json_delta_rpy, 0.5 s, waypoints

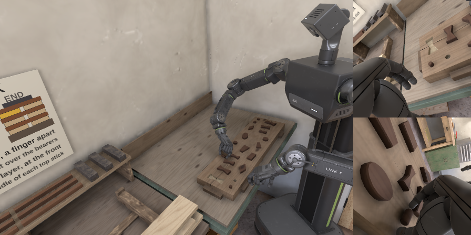R 464 -141 71, 43 21 -88, -43 90 1, 21, tips 12 16 105, 13 62 105, 5 37 59, -8 34 52, -18 33 47. L 459 175 155, 4 -3 -100, -82 57 -5, 50, tips 13 -8 104, 20 -70 105, 6 -71 106, -8 -34 55, -18 -33 50. Base. Camera 884 708 837, -18 -86 -47, -96 27 -11

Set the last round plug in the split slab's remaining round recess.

{"right": {"position": {"x": -0.2, "y": -0.4, "z": 22.1}, "thumb": {"thumb_x": 0.2, "thumb_y": 0.3, "thumb_z": 0.1}, "index": {"index_x": 0.0, "index_y": 0.2, "index_z": 0.0}, "middle": {"middle_x": 0.0, "middle_y": -0.3, "middle_z": 2.6}, "ring": {"ring_x": 0.0, "ring_y": -0.2, "ring_z": 3.4}, "little": {"little_x": 1.0, "little_y": -0.9, "little_z": 3.2}}, "left": {"position": {"x": 0.2, "y": 0.0, "z": -0.1}, "grip": 0.62, "thumb": {"thumb_x": -0.7, "thumb_y": -0.6, "thumb_z": 0.3}, "index": {"index_x": 0.0, "index_y": 0.3, "index_z": 0.0}, "middle": {"middle_x": 0.0, "middle_y": 0.5, "middle_z": 0.0}, "ring": {"ring_x": 0.0, "ring_y": -0.1, "ring_z": 0.0}, "little": {"little_x": 0.2, "little_y": 0.0, "little_z": 0.0}}, "base": {"forward": -0.1, "left": -0.1, "turn_left": 0.0}}
